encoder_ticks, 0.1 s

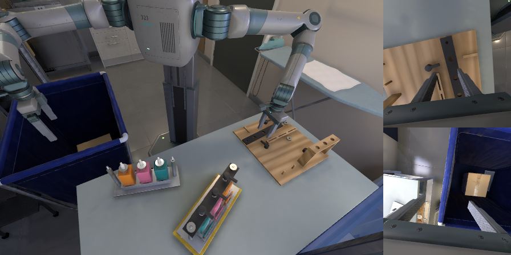R joints 84 57 -92 108 -95 84 -84, 565 -340 230, 0 0 -100, -70 -71 0, 128. L joints 92 122 -134 125 61 -57 -36, 139 584 71, 0 0 -100, -75 -67 0, 62. Torso joints 859. Base. Camera 865 381 789, -64 -20 -74, -30 95 1
3002,2697,1003,3278,962,3008,1094,128,3093,3439,522,3475,2746,1400,1636,62,859,0,0,2048

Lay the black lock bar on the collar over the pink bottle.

3000,2696,1002,3277,961,3007,1094,128,3099,3486,473,3433,2730,1449,1632,62,860,0,0,2048
